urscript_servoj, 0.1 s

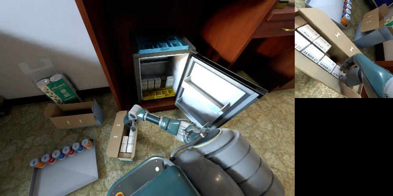R joints 16 27 -38 83 34 -59 -29, 475 -127 148, -5 -30 -95, 56 78 -28, 10, tips 15 34 124, 23 59 125, 6 59 125, -9 40 66, -21 39 60. Torso joints 223. Base. Head -32 52. Camera 115 -42 938, 52 -32 -79, -53 -85 0
servoj([0.2856, 0.4641, -0.6717, 1.4470, 0.5995, -1.0384, -0.5069])
rq_move(228)
set_thumb([0.015, 0.034, 0.124])
set_index([0.023, 0.059, 0.125])
set_middle([0.006, 0.059, 0.125])
set_ring([-0.009, 0.040, 0.066])
set_little([-0.021, 0.039, 0.060])
set_torso([0.223])
set_base([0.000, 0.000, 0.0000])
set_head([-0.5583, 0.9066])

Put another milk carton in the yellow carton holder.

servoj([0.2990, 0.4488, -0.6847, 1.4221, 0.5808, -1.0534, -0.5005])
rq_move(227)
set_middle([0.006, 0.060, 0.125])
set_ring([-0.010, 0.040, 0.066])
set_head([-0.5562, 0.9065])
